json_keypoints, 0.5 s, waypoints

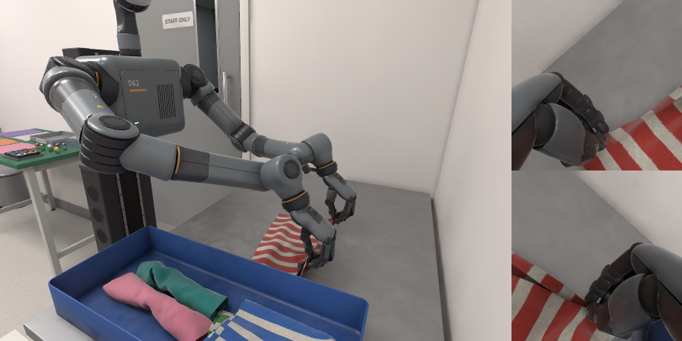R 676 -58 847, -13 -1 -99, 99 2 -13, 0, tips 17 45 121, 24 57 124, 6 56 124, -13 52 121. L 676 158 850, -13 0 -99, -99 -1 13, 0, tips 16 -45 122, 24 -57 125, 6 -56 124, -13 -51 121. Base. Camera 834 -623 1260, -46 83 -32, 87 49 0
{"right": {"points": [690.9, -57.6, 966.2, 665.8, -58.5, 848.4, 685.6, -58.0, 845.9], "thumb": [17.2, 44.6, 121.1], "index": [24.4, 57.5, 124.5], "middle": [5.6, 56.5, 123.8], "ring": [-13.0, 52.2, 121.4]}, "left": {"points": [691.0, 158.1, 969.1, 665.8, 157.6, 851.3, 685.6, 157.8, 848.8], "thumb": [16.3, -44.9, 121.6], "index": [24.4, -56.9, 124.7], "middle": [5.6, -56.0, 124.1], "ring": [-12.9, -51.1, 120.8]}, "base": [0.0, 0.0, 0.000]}

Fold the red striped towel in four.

{"right": {"points": [712.7, -57.0, 951.5, 695.7, -57.6, 832.3, 715.7, -57.3, 831.1], "thumb": [20.1, 61.7, 112.9], "index": [23.5, 43.8, 119.3], "middle": [5.6, 50.4, 120.8], "ring": [-13.2, 52.6, 121.4]}, "left": {"points": [712.7, 158.1, 953.8, 695.8, 157.4, 834.6, 715.7, 157.5, 833.4], "thumb": [20.3, -63.7, 112.5], "index": [23.4, -41.8, 118.6], "middle": [5.6, -49.7, 121.2], "ring": [-13.0, -51.0, 120.8]}, "base": [0.1, 0.0, 0.000]}
